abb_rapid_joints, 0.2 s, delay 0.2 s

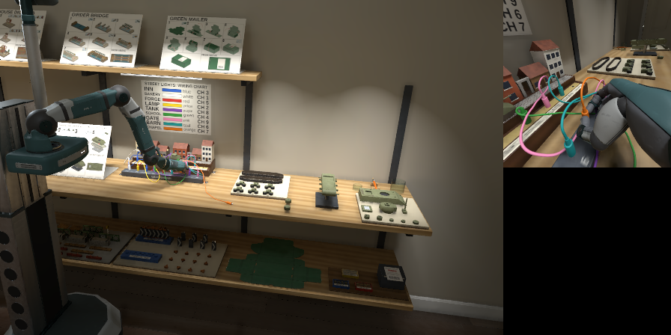R joints -51 70 93 -42 58, 449 547 50, -7 73 -68, 99 15 6, 1, tips 17 35 107, 18 58 109, 7 46 62. Torso joints 787. Base. Camera 1104 -1371 822, -13 93 -35, 99 15 4
MoveAbsJ [-51.4,69.9,92.9,-42.1,58.2], vmax, fine, tool0;
g_MoveTo 1.5;
Set_thumb [16.8,35.1,107.1];
Set_index [18.2,57.6,108.8];
Set_middle [6.8,45.6,62.1];
Set_torso [787.4];
Set_base [0.0,0.0,0.0];

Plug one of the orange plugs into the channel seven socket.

MoveAbsJ [-51.5,70.8,91.9,-42.0,58.4], vmax, fine, tool0;
g_MoveTo 0.0;
Set_thumb [19.8,55.1,94.1];
Set_index [22.2,39.6,95.8];
Set_middle [6.8,45.6,62.0];
Set_base [-0.1,0.0,0.0];
